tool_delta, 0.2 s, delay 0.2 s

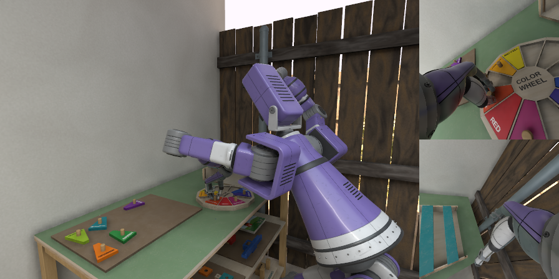R 350 33 1416, 0 100 0, -21 0 98, 96, tips 15 -12 123, 21 106 124, 4 106 125, -13 107 122. L 17 428 1055, 1 100 0, 91 -1 -41, 10, tips 16 -32 125, 24 -56 125, 7 -58 126, -10 -40 64. Base. Camera 469, 0 14 99, 100 2 0

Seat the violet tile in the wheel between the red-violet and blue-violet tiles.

R500500500t500500500i500500500m500500500r500500500 L497491475501500502520t500511500i500486500m500487499r500500501 B500500500
